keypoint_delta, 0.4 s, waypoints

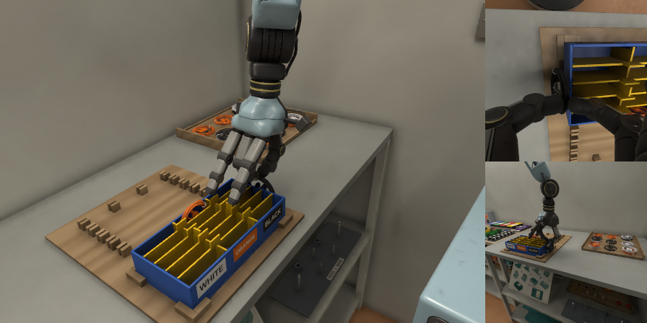R 12 391 629, -11 99 -12, -63 -16 -76, 5, tips 0 -16 159, 30 112 167, 0 12 159, -30 109 169. Base. Camera 1339, -3 49 87, 100 5 0

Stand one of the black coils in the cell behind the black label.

R504447505495499495499500505t500508495i500487508m500490495r500496502 B500500500
